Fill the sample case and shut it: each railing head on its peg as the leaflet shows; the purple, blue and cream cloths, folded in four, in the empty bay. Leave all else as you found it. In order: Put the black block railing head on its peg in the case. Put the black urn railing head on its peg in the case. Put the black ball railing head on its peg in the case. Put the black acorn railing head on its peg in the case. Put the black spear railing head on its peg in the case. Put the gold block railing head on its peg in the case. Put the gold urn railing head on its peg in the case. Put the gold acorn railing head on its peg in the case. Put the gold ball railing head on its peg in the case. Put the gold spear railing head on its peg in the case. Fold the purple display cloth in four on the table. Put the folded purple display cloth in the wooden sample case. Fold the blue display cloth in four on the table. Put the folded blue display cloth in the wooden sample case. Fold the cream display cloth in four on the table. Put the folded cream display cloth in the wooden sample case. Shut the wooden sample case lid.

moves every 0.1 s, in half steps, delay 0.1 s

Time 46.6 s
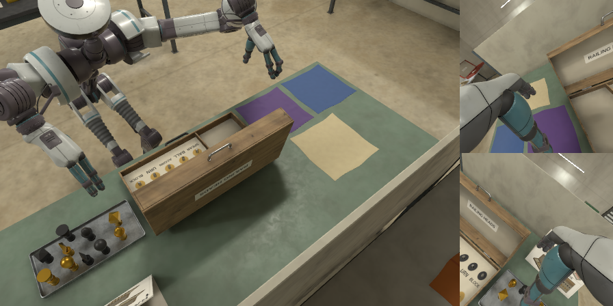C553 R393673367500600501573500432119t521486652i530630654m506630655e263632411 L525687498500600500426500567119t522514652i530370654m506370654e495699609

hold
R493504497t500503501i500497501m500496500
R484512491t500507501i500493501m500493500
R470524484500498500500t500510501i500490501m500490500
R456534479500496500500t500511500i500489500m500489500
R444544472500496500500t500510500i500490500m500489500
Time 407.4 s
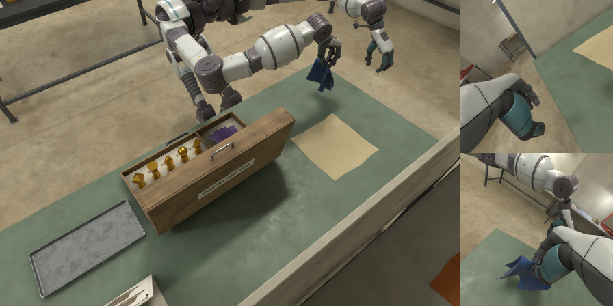C553 R602717539500600500587500550000t522549652i529569653m506569653e476691491 L669733556500600500442500581042t521473653i530411654m506411655e626701686

R424496462502516500500e412492467
R422496463500516500500
R422498463500518502500
R424496464500518502500
R424496462500518502500e414494483
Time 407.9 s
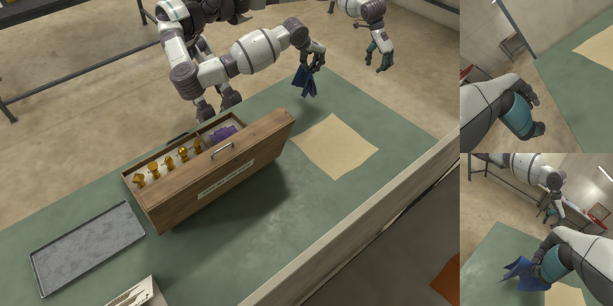C553 R581716529501600499593500536000t522549652i529569653m506569653e453690483 L669733556500600500442500581042t521473653i530411654m506411655e626701686

R422496463500518502500e415492487
R422496463500516500500e411494490
R424498462500516500500
R424496462500518502500
R424496464502518501500
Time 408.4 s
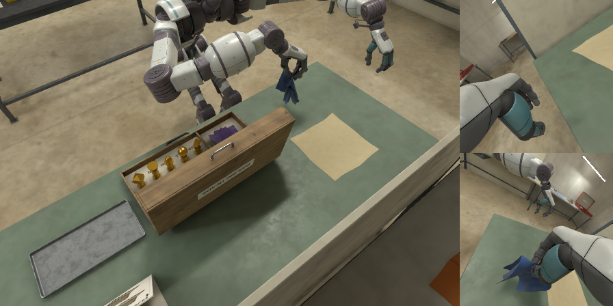C553 R560715518501600499598499520000t522549652i529569653m506569653e429689479 L669733556500600500442500581042t521473653i530411654m506411655e626701686

R424496464502518501500
R422496463500518502500e411496506
R422496463500516502500e412494510
R424496462500516500500e413496514
R424496462500518500500
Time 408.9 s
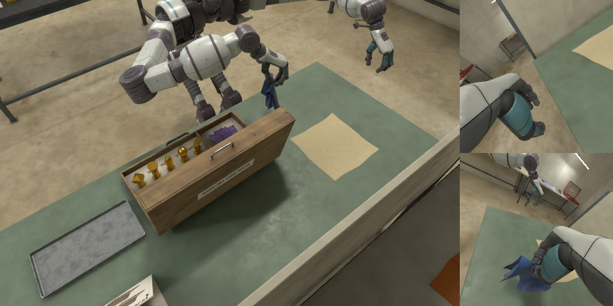C553 R539714508500600500600500503000t522549652i529569653m506569653e406689480 L669733556500600500442500581042t521473653i530411654m506411655e626701686

R422498463500518502500
R422496463500520502500
R424498464500524502500
R429498467498530500500
R436500470500532500500e436494527
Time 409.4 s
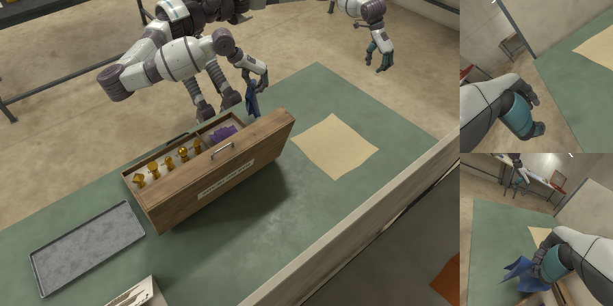C553 R518713498500600500599500485000t522549652i529569653m506569653e383691485 L669733556500600500442500581042t521473653i530411654m506411655e626701686

R441500475500534502500e444490525
R448502479500534502500
R452502480500534500500
R454504480500534500500
R454502480498534500500
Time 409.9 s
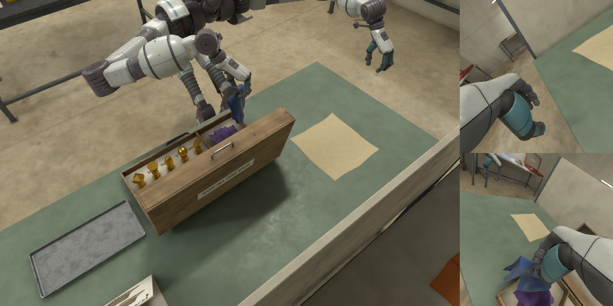C553 R503713491501600500589500455000t522549652i529569653m506569653e368690492 L669733556500600500441500581042t521473653i530411654m506411655e626701686

R455502482499534502500
R455502482500534502500
R457502481500532500500
R461502484500528500500
R466502487500524502500e482492510
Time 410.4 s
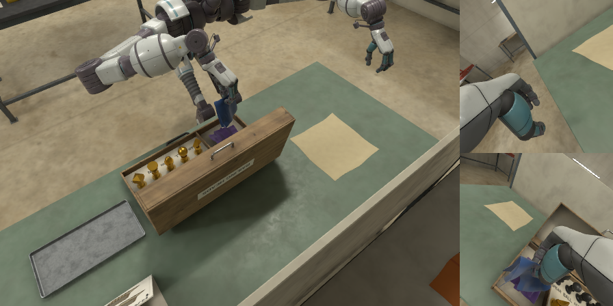C553 R491714485501600500570500429000t522549652i529569653m506569653e360691497 L669733556500600500442500581042t521473653i530411654m506411655e626701686

R475502489499518502500
R484500493498512500500
R493500497500508500500
R498500499
R500500500500500502500
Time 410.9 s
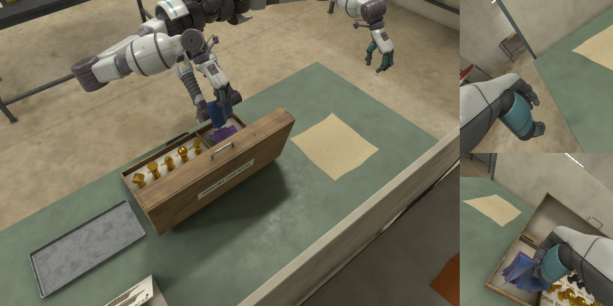C553 R485714483501600500559499419000t522549652i529569653m506569653e356690499 L669733556500600500441500581042t521473653i530411654m506411655e626701686

R500500500
hold
hold
R500506498
R499514496
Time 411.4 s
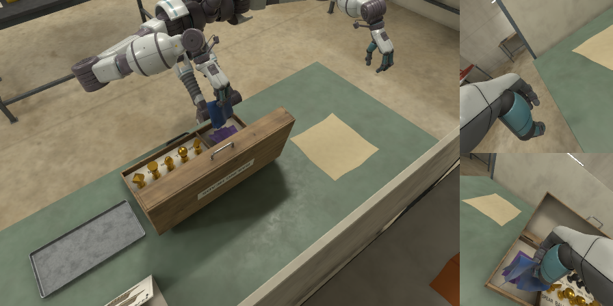C553 R485714483500600500559500419000t522549652i529569653m506569653e357690499 L669733556500600500441500581042t521473653i530411654m506411655e626701686

R499522494
R499528494
R498534492
R500538490
R505538485
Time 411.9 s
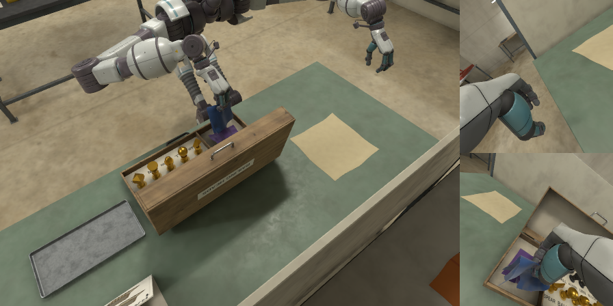C553 R484721481500600500559500419000t522549652i529569653m506569653e355692499 L669733556500600500442500581042t521473653i530411654m506411655e626701686

R510538481
R513536478
R515534478
R517532476
R517532476
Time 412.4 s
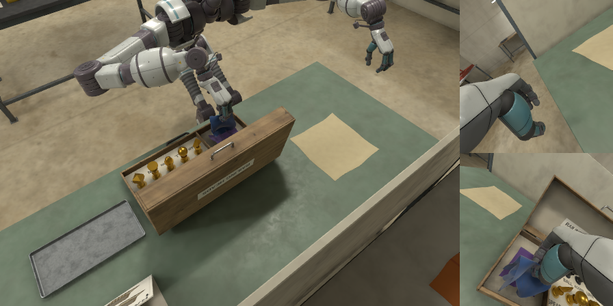C553 R487731476500600500559500419000t522549652i529569653m506569653e357695498 L669733556500600500441500581042t521473653i530411654m506411655e626701686

R517530476e510506491
R517530476e511502493 Le500496502
R519530475
R517532477
R515534476
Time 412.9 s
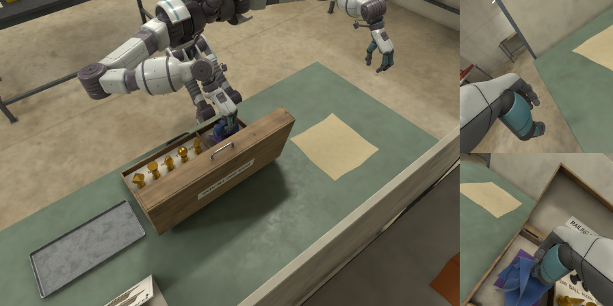C553 R492739470500600500559500419000t522549652i529569653m506569653e361697496 L669733556500600500441500581042t521473653i530411654m506411655e626700686

R517532476
R517530476
R517528477
R515524478
R514520480
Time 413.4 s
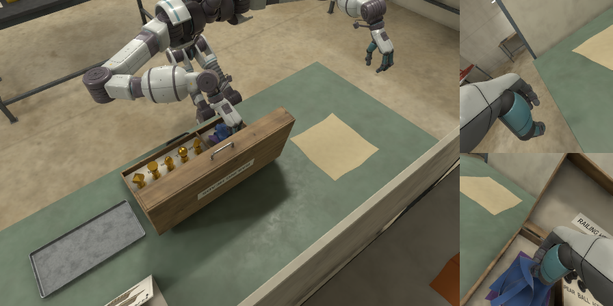C553 R496748463500600500559500419000t522549652i529569653m506569653e365700493 L669733556500600500441500581042t521473653i530411654m506411655e626700686

R510516483
R509512486
R508510490
R505506495
R501504498
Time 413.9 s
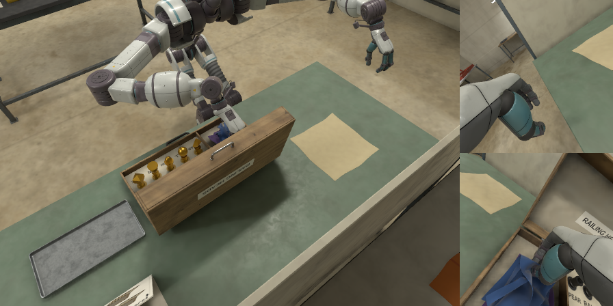C553 R500752459500600500559500419000t522549652i529569653m506569653e368702492 L669733556500600500441500581042t521473653i530411654m506411655e626700686

hold
hold
hold
R499492502
R497484505
R496476507e492486502
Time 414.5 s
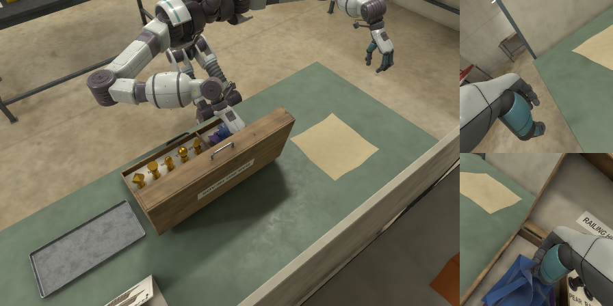C553 R500752459500600500559500419000t522549652i529569653m506569653e368702492 L669733556500600500441500581042t521473653i530411654m506411655e626700686

R494468510e495482503
R491460512
R491454514
R489456515500498500500
R491452514
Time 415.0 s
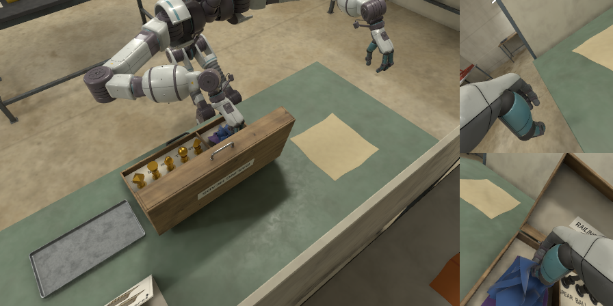C553 R498743462500600500558500419000t522549652i529569653m506569653e366699493 L669733556500600500441500581042t521473653i530411654m506411655e626700686

R491454514500498500500
R493452516500498500500
R493452516500496500500
R493454516e499478502
R493454514502498501500
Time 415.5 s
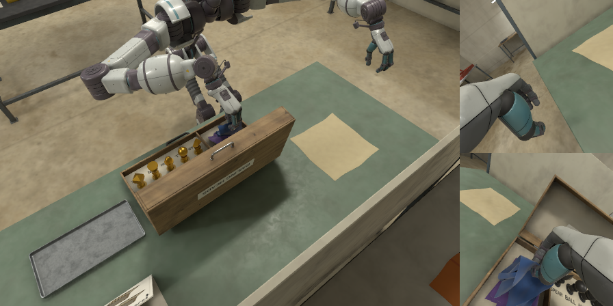C553 R495730466501600499561499420000t522549652i529569653m506569653e364695494 L669733556500600500441500581042t521473653i530411654m506411655e626700686

R493452514500498500500
R494460512500498500500
R494466512500498500500
R497474507
R497482505500498502500
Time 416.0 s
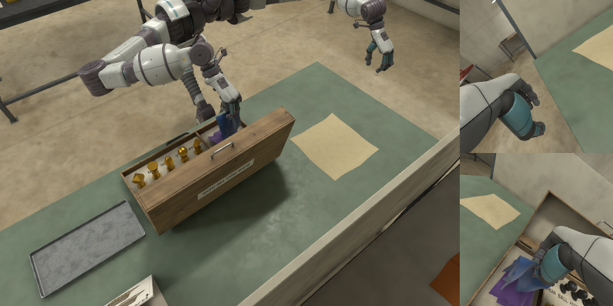C553 R494719470500600499562499422000t522549652i529569653m506569653e364691494 L669733556500600500441500581042t521473653i530411654m506411655e626700686

hold
hold
hold
hold
R505500503500496500500 L492498500500504500500
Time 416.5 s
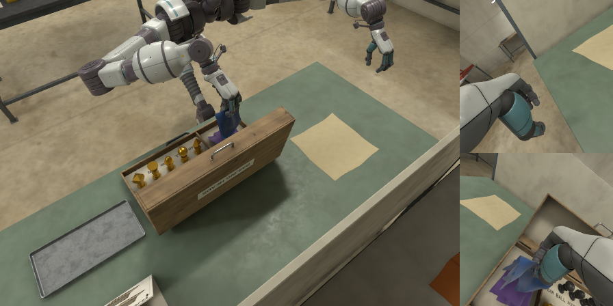C553 R493716470500600500563500422000t522549652i529569653m506569653e364691494 L669733556500600500441500581042t521473653i530411654m506411655e626700686

R512500506500490500500 L480494501500510500500
R517498510500482500500 L467490501500518500500
R522498513500478500500 L459488499500524500500
R526500516500472500500 L448486498500528500500
R531500519502468500500 L440484498500532500500
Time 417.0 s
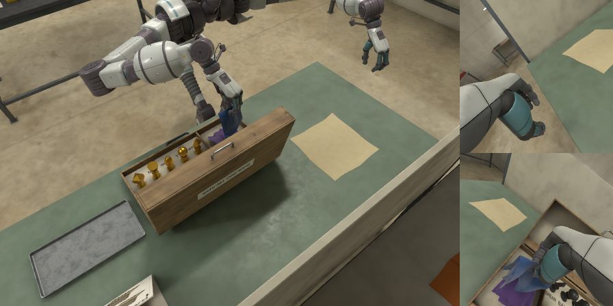C553 R497716472500600499572500430000t522549652i529569653m506569653e366691493 L663731556500600500452500588042t521473653i530411654m506411655e626700688

R532498521501468498500e511498493 L438482500500534502500
R532498521500468498500e515494492 L438482500500536502500e499498504
R531498519500466500500 L438482500500536502500
R533496519500466500500 L438480500500534502500
R531502519502466500500 L438486498500534502500
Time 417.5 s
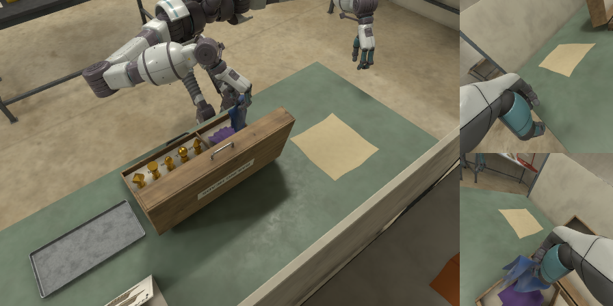C553 R505715478500600499589500455000t522549652i529569653m506569653e370691491 L646727555501600500482500598042t521473653i530411654m506411655e625699690

R533500519502466500500 L436488496500536502500
R534500521500468500500 L434490497500536502500
R534500521500468500500 L434492497500534502500
R534502521500466500500 L431496495500534502500
R536502520500466500500e536500486 L430502492500534502500e504498483
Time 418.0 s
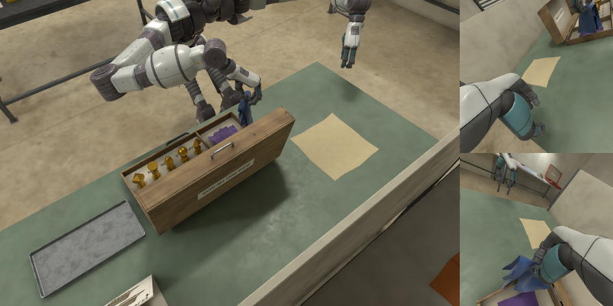C553 R514716483500600499599500485000t522549652i529569653m506569653e378692487 L629724554501600500514500599042t521473653i530411654m506411655e626700688

R538502520500468500500 L428506490500534502500
R538504522502468500500 L428508490500534502500
R540506522502466500500 L426512490500536502500
R542506521500466500500 L424514489500536502500
R542508521500468500500 L425514489500534502500
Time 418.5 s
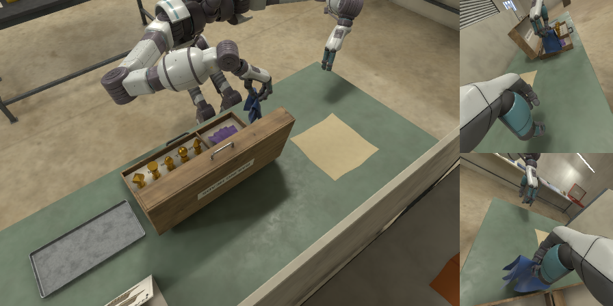C553 R524716489500600500599500517000t522549652i529569653m506569653e390694483 L609725552501600500545500589042t521473653i530411654m506411655e627701681

R544510523500468500500e556506487 L425514489500534502500e505506462
R544512523500466500500e561506488 L425512489500534502500e505504460
R544512523500468500500e563506489 L426512490500534500500
R539512520500472500500 L434514491500530500500
R535510517500476500500 L445510492500524502500
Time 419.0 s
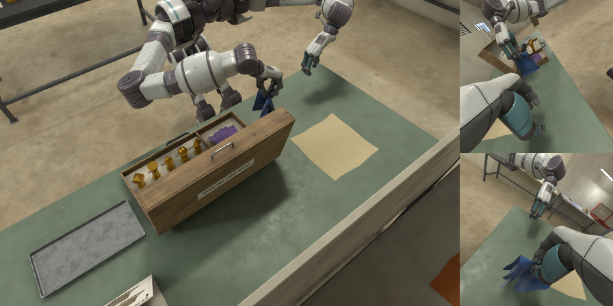C553 R536719496500600500589500546000t522549652i529569653m506569653e406696480 L589729549501600500571500570042t521473653i530411654m506411655e628703671

R525506513500482500500 L460506495500518502500
R516502509500488500500 L472504496500512502500
R507502504 L485502499500506500500
L496500501500502500500
hold
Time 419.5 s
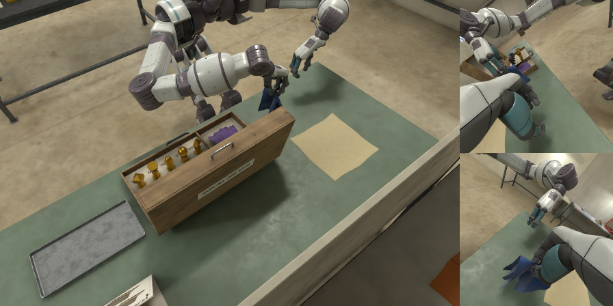C553 R542721499500600500581500559000t522549652i529569653m506569653e415698479 L579731547500600500581500559042t521473653i530411654m506411655e629705664

hold
hold
hold
hold
hold
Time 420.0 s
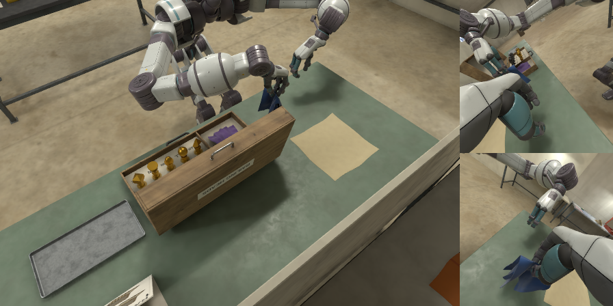C553 R542721499500600500581500559000t522549652i529569653m506569653e415698479 L579731547500600500581500559042t521473653i530411654m506411655e629705664

hold
hold
hold
hold
hold
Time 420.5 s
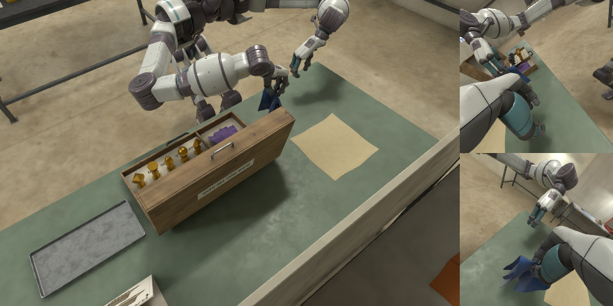C553 R542721499500600500581500559000t522549652i529569653m506569653e415698479 L579731547500600500581500559042t521473653i530411654m506411655e629705664

hold
hold
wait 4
R496502499
R493504496
R486508491
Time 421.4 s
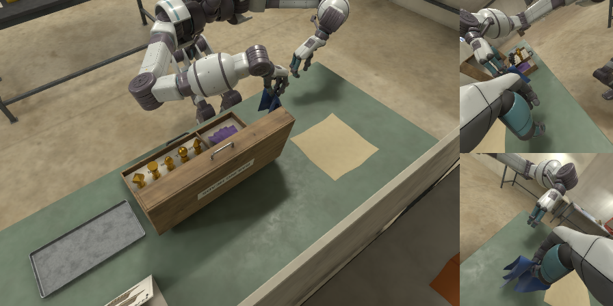C553 R541721498500600500581500559000t522549652i529569653m506569653e415698479 L579731547500600500581500559042t521473653i530411654m506411655e629705664

R481512488
R476514485
R474514484
R474514484
R474516484e474502504
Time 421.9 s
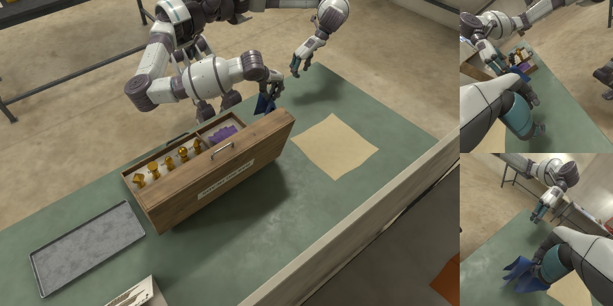C553 R536724495500600500581500559000t522549652i529569653m506569653e409700479 L579731547500600500581500559042t521473653i530411654m506411655e629705664

R472516484e474502504
R472516484e472506504
R471516482e470508505
R473514482
R473514482
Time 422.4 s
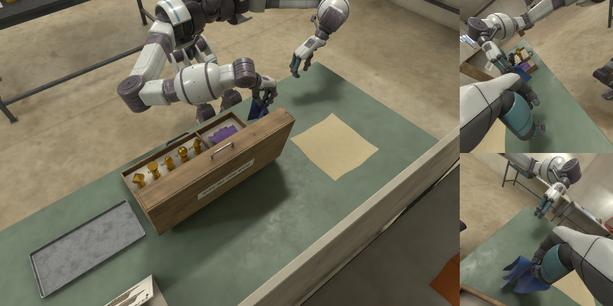C553 R529728491500600500581500559000t522549652i529569653m506569653e402702480 L579731547500600500581500559042t521473653i530411654m506411655e629705664

R471512482
R471512482
R471512482
R471510482
R471508480
